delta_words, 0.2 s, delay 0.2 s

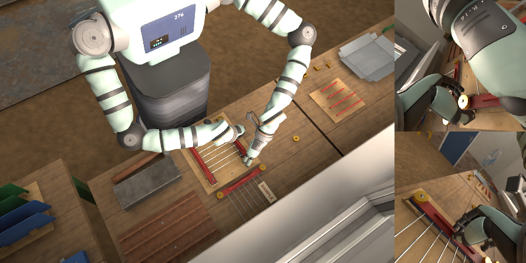R 150 969 433, -1 100 0, 85 0 52, 1, tips 12 33 104, 20 46 105, 5 46 104. L 200 967 349, -1 100 0, 45 0 89, 42, tips 13 -12 104, 20 -67 105, 6 -66 105. Base. Camera 1001, 0 90 43, 100 0 0

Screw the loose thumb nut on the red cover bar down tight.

R down 3 tipaway 0 close 1t500517493i498491496m500491496 L right 0 close 13t500495500i500506500m500508500 B500500500
